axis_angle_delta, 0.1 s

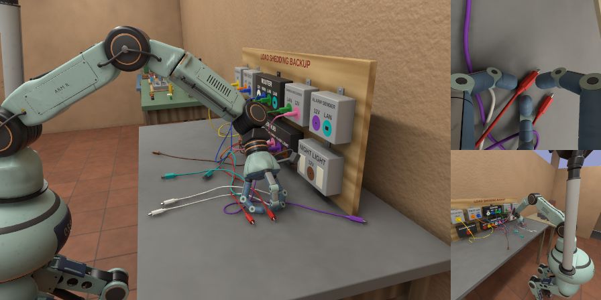R 571 -261 11, -1 -64 -77, -88 -37 32, 27, tips 0 -21 132, 19 11 133, -19 11 133. Base. Camera 319 -869 424, 22 91 -35, 97 -25 -4

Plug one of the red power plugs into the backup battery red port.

position: 0.0 0.0 -0.2; rotation: -0.14 0.99 -0.04 0.2; gripper: 2.0; thumb: 0.0 0.4 0.1; index: -0.5 -0.3 0.0; middle: 0.5 -0.3 0.0
base: 0.0 0.0 0.0
